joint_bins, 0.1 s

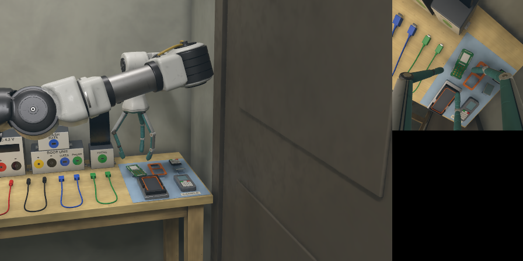R joints -15 105 16 95 -78 81 -87, 476 -493 879, 0 -1 -100, 10 -100 1, 82, tips 0 -47 199, 41 24 199, -41 23 199. Torso joints 248. Base. Camera -1049 -265 1407, 92 -26 -28, -27 -96 1

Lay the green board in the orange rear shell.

124 128 127 125 128 124 125 119 128 128 128 128 128 128 128 128 128 128 128 128 128
